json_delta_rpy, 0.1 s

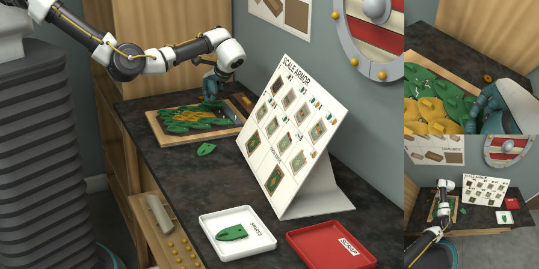R 459 -407 58, -16 8 -98, 48 88 0, 0, tips 18 37 107, 19 55 108, 7 45 63, -10 42 56, -22 41 51. Base. Camera -688 -1567 748, 62 65 -44, 71 -71 -4

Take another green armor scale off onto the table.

{"arm": {"position": {"x": 2.6, "y": 11.9, "z": 1.9}, "rotation": {"roll": -0.3, "pitch": -1.1, "yaw": -1.5}, "thumb": {"thumb_x": 0.0, "thumb_y": -4.0, "thumb_z": 3.0}, "index": {"index_x": -1.0, "index_y": 4.0, "index_z": 3.0}, "little": {"little_x": -0.5, "little_y": 1.2, "little_z": -1.4}}}
